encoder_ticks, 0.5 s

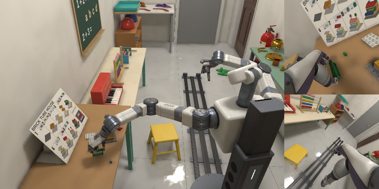R joints 101 22 -74 98 -113 98 -109, 564 -26 234, 0 0 -100, 100 0 0, 96, tips 15 -12 123, 21 106 124, 4 106 125, -13 107 122, -28 104 102. L joints 77 38 88 92 -58 -71 -37, 148 811 62, 0 0 -100, 5 -100 0, 38, tips 15 -10 125, 15 -82 125, 7 -44 64, -10 -42 56, -22 -41 52. Torso joints 498. Base. Camera -811 693 1076, 82 -14 -56, -18 -98 -2
3197,2299,1206,3164,760,3167,806,96,15,-12,123,21,106,124,4,106,125,-13,107,122,-28,104,102,2920,2475,3044,3099,1387,1243,1623,38,15,-10,125,15,-82,125,7,-44,64,-10,-42,56,-22,-41,52,498,0,0,2048

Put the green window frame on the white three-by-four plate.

3196,2299,1206,3164,759,3166,806,96,15,-12,123,21,106,124,4,106,125,-13,107,122,-28,104,102,2961,2463,2950,3104,1339,1185,1661,23,17,-43,118,18,-50,118,7,-45,63,-11,-42,56,-22,-42,51,498,0,0,2048
